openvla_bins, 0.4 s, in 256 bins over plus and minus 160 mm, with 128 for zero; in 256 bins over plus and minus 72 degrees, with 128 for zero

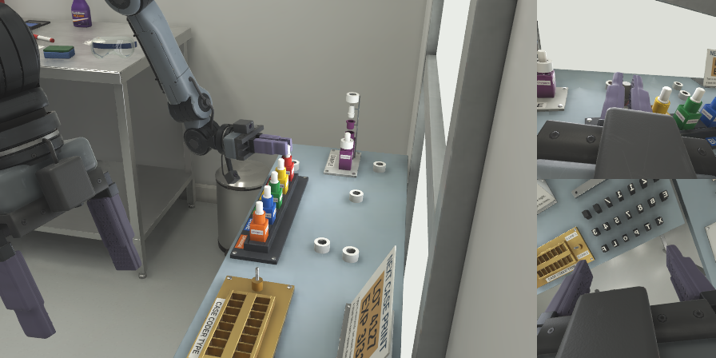R -162 95 498, 29 91 28, -49 39 -78, 94. L 33 -69 1198, 88 13 -46, -48 40 -78, 11. Base. Camera 586, 1 -89 -46

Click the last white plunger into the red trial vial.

128 128 128 128 128 128 255 127 133 131 129 127 129 0 128 128 128
